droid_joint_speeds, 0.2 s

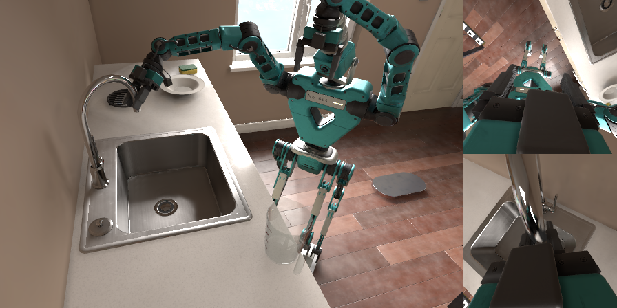R joints 140 8 128 69 71 52 113, 590 -524 1149, 74 -6 -67, -8 -100 0, 28. L joints 155 -4 -115 48 -23 115 -127, 346 -17 1308, 0 0 -100, 0 -100 0, 94. Torso joints 136. Camera 1231 167 1665, -70 -35 -62, -48 88 5

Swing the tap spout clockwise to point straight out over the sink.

[-0.07, -0.54, -0.06, 0.35, 0.35, -0.05, 0.06, 0.72, 0.00, 0.00, 0.00, 0.01, 0.00, 0.00, 0.00, 0.00, 0.001]
